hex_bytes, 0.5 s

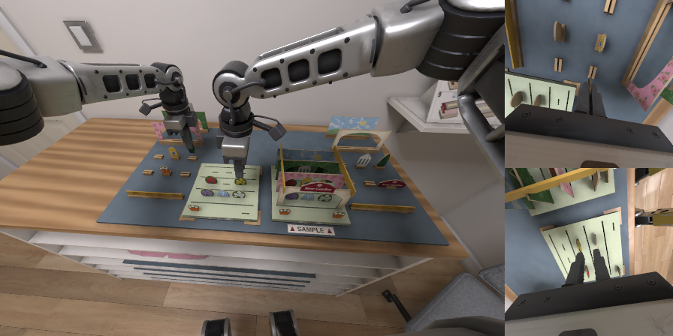R -32 315 300, -1 100 1, -8 1 -100, 18. L -212 352 454, 0 100 1, 7 -1 100, 2. Base. Head -6 46. Camera 1300, 0 72 70, 100 0 0

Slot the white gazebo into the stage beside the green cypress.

D366016A8800800800D683E3535854800800800FFF800800800800800
